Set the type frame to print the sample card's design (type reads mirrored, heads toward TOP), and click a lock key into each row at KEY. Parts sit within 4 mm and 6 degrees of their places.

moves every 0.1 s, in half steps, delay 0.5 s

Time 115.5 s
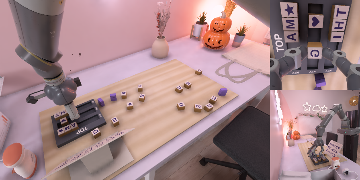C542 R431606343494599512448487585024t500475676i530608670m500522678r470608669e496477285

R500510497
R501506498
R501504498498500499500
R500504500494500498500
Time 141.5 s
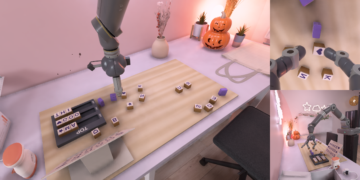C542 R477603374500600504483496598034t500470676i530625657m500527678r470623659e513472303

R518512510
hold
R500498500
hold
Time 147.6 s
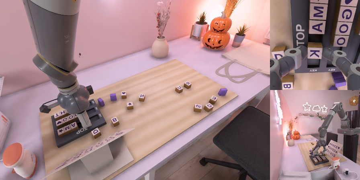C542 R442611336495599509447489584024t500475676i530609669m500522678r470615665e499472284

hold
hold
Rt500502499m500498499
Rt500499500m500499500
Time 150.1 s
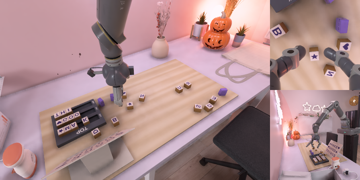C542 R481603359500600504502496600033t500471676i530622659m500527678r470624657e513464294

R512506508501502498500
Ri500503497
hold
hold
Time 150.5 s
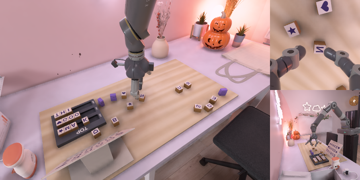C542 R499605369501600504525496597033t500471676i530622659m500527678r470624657e519465300

hold
R498514499i500503497
R498528499
R500534500
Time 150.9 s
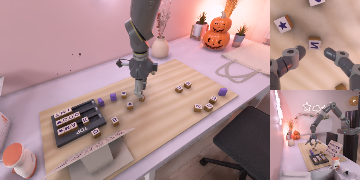C542 R502606371501600504527495596033t500471676i530621660m500527678r470624657e520466302

R500528500i500503497
R501520498
R500512500i500503497
Ri500503497
Ri500503497
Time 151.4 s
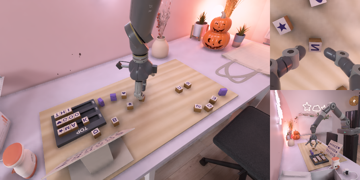C542 R501608371501600504527495596033t500471676i530620661m500527678r470624657e519468303

Rt500505500i500507493m500496500
Rm500495500
Rt500505500m500495500
Rt500505500m500495500
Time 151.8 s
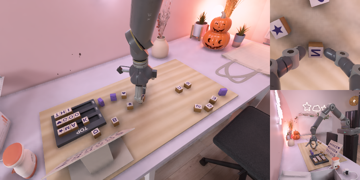C542 R501614371501600504527495596033t500471676i530618663m500527678r470624657e518471305

Rt500502499i500506495m500497499
Rt500503499i500502498m500494498r500495505
Ri500499501r500493506
Rt500505499i500496503m500493498r500493506
Ri500494505r500494505
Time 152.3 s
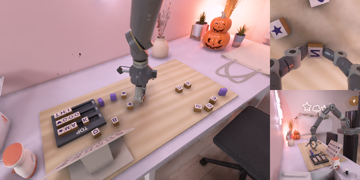C542 R501614371501600504527495596026t500474676i530618662m500524678r470624657e518471305

Rr500495504
Ri500496503r500497502
R500494500i500499501r500499500
R500470500r500499500
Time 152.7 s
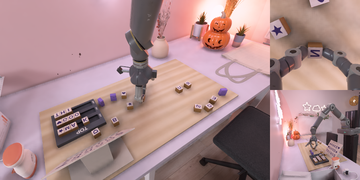C542 R501614371501600504527495596024t500475676i530620661m500523678r470621661e518471305

R493444499500498500500i500500499r500496502
R461436493500490500500i500500499r500494504
R427444487501480498500i500499501
R402466481501472498500i500494504
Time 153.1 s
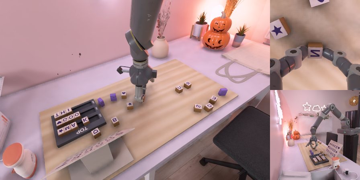C542 R501614371501600504527495596024t500476676i530615666m500523678r470614666e518471305

R394484479503466500500i500494504
R392496480504462498500i500499501
R391498479506460500500i500499501
R389500478504458501500i500499500
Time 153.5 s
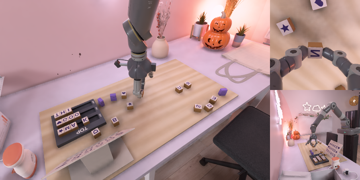C542 R498604370501600505524495597024t500476676i530613666m500523678r470610668e519465301

R392500480504460501500i500502498
R392502480504460501500i500501499
R391504479506462502500i500498501
R398508480505468504500
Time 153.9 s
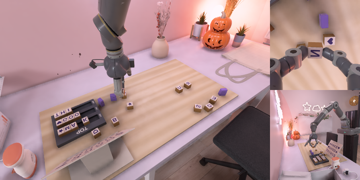C542 R476599366500600507499493600024t500476676i530610669m500523678r470607670e512466295

R407514482503472503500
R433524489502482501500
R461528493502492501500
R484518497
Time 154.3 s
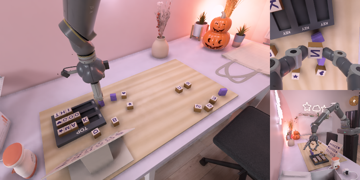C542 R451600361497599510468490594024t500476676i530611668m500523678r470607670e505473293

R496504499500498503500
R500500500
hold
hold
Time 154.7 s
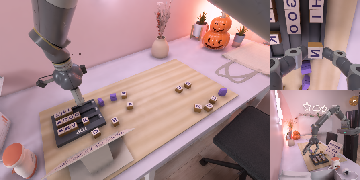C542 R432603357495599511450488585024t500476676i530608669m500523678r470607670e497482292

hold
R502510501
R502520501
R500522500
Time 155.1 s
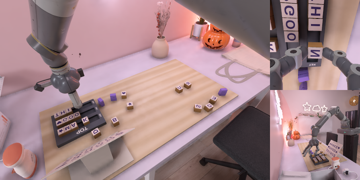C542 R429605356494599511448487584024t500476676i530608670m500523678r470607670e496484293

R500516500
R501510498
R501506498
R501504498498500499500
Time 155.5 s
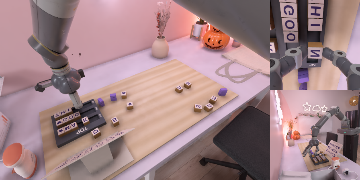C542 R430606357493599511448487584024t500476676i530608670m500523678r470607670e496484293

R500502500494500498500
R499504504491500495500
R498508506490500494500
R497506503493500496500
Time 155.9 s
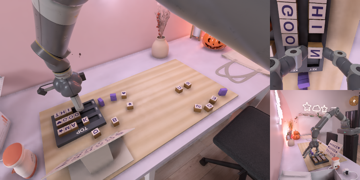C542 R430610356493599511448487585024t500476676i530608670m500523678r470607670e496487294

R500502500496502499500
hold
hold
hold
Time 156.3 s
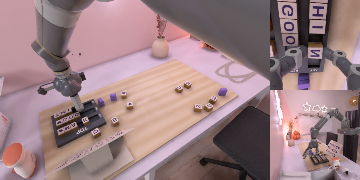C542 R430611356496600508448491585024t500476676i530608670m500523678r470607670e495489295

Rt500502499m500497499
Rt500501500m500499500
Rt500498500m500501500
Rt500497500m500503500
Rt500496500m500504500
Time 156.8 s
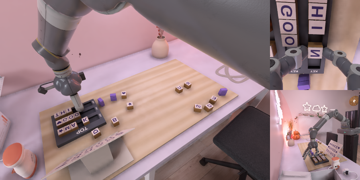C542 R429612357498600504448495586024t500476676i530608670m500523678r470607670e495493297

Rm500503500
Rm500501500
R500500500t500498500
R510488501501506498500
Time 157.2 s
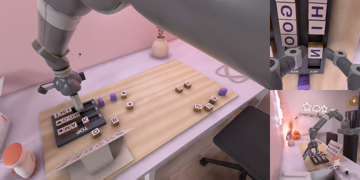C542 R429612357497600504448495586027t500474676i530608670m500524679r470607670e495493297

R528464498500516497500
R555454495500538497500i500506496r500506496
R586464496502562494500t500500499i500511492r500512492
R602482496502578491500i500513491r500513490
R602492496501584493500i500510492r500510492
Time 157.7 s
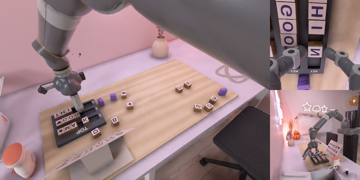C542 R429612357497600504448495586033t500471676i530608670m500527679r470607670e495493297

R596498496499586492500i500506495
R590498497498586490500i500502498
R588500497497586492500i500505496r500505496
R584500499495586493500r500505496
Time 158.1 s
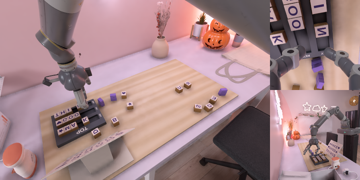C542 R441604356501600505474495597034t500470676i530613666m500527679r470613666e498482293

R584500499494586492500i500503497r500503497
R581500499494584492500
R579502498492584493500r500502498e504504511
R578500499493584496500e508502515
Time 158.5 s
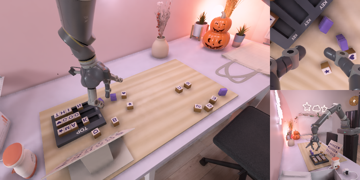C542 R463603356509600502538495592033t500471676i530620661m500527679r470621661e499475288

R578500499491584498500e514498520
R581500499490584499500
R581500499492584501500
R579500498493584502500
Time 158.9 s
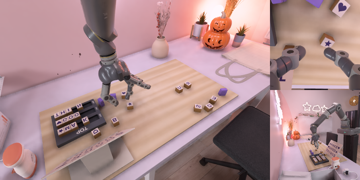C542 R481603355512599491587494549033t500470676i530624657m500527679r470622659e501474289

R581500496493584502500
R581500496492584503500
R581500496493584505500
R583500493496584505500
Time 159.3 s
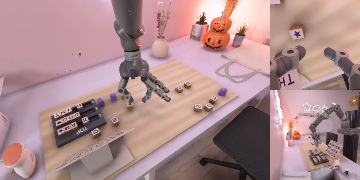C542 R498603355503598479599494486033t500470676i530624657m500527679r470623659e504473293

R584500491498584506500
R584500491498584509500
R587500491498584509500
R590500491499584507500
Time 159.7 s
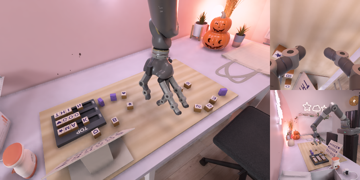C542 R515603354486596477570493429033t500470676i530625657m500527679r470623659e510471298

R594500489500584506500
R597500489503584505500
R600502489503582505500
R603506489503578505500e520516528
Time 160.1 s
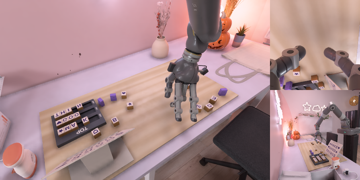C542 R533603353470595489512493401033t500470676i530625657m500527679r470623659e517468302

R587512491505562504500
R562518493504540501500
R535516496503520500500
R515510498
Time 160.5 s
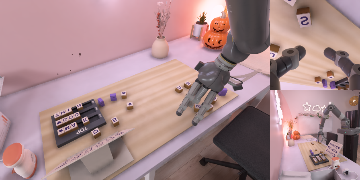C542 R554603352464593512450492414033t500470676i530625657m500527679r470623659e523467306

hold
R500500500498500499500
hold
hold
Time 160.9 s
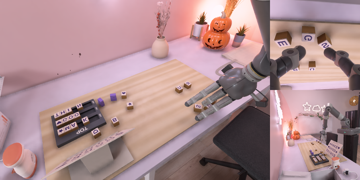C542 R573605351471591530416491446033t500470676i530625657m500527679r470623659e528471313

R499512502
R499526502
R500532500
R501528498
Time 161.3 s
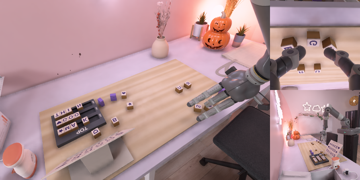C542 R575607350472591531415491449033t500470676i530625657m500527679r470623659e528472314

R500520497
R500512500
hold
R500502500
